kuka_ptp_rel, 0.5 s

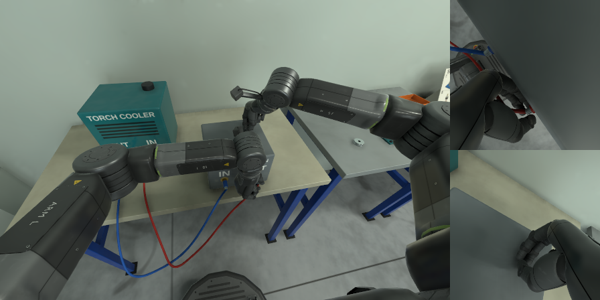R joints 90 45 -87 101 -116 70 -117, 540 -169 162, -6 12 -99, 100 -1 -6, 0, tips 17 45 119, 23 58 123, 6 58 122, -10 40 63, -21 39 58. L joints 76 -2 -89 90 -110 82 6, 377 -176 57, 10 -72 -69, 1 -69 72, 7, tips 17 -38 123, 23 -61 125, 6 -58 124, -10 -41 62, -21 -39 57. Torso joints 331. Base. Head -9 46. Camera 80 -14 562, 68 -10 -73, -15 -99 0

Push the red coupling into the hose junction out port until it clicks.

R: PTP_REL {A1 4.18, A2 -0.36, A3 0.79, A4 -0.43, A5 4.13, A6 3.19, A7 -0.43}
R: GRIP(22.0)
R: SET_thumb({thumb_x -1.8, thumb_y -21.5, thumb_z 7.3})
R: SET_index({index_x 1.3, index_y 10.2, index_z 4.0})
R: SET_middle({middle_x 0.2, middle_y 9.6, middle_z 4.1})
R: SET_ring({ring_x 0.1, ring_y -0.1, ring_z 2.5})
R: SET_little({little_x -0.3, little_y 0.0, little_z 2.2})
L: PTP_REL {A1 3.09, A2 6.32, A3 3.07, A4 9.09, A5 3.52, A6 3.59, A7 1.80}
L: GRIP(22.3)
L: SET_thumb({thumb_x 0.0, thumb_y 1.5, thumb_z 0.2})
L: SET_index({index_x 0.6, index_y -1.6, index_z 0.3})
L: SET_middle({middle_x -0.2, middle_y 0.0, middle_z 0.3})
L: SET_ring({ring_x 0.0, ring_y 0.3, ring_z 3.4})
